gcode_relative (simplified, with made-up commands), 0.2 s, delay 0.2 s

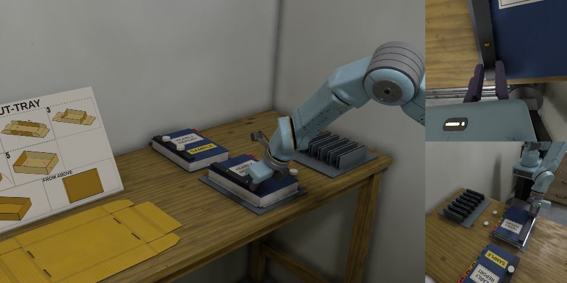R 657 207 864, 46 3 -89, 7 -100 0, 21. Base. Camera -179 1120 1531, 68 -60 -41, -65 -76 3

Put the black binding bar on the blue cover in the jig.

G91 G1 X-0.1 Y0.0 Z-1.8 A0.0 B0.0 C0.0 S0.0
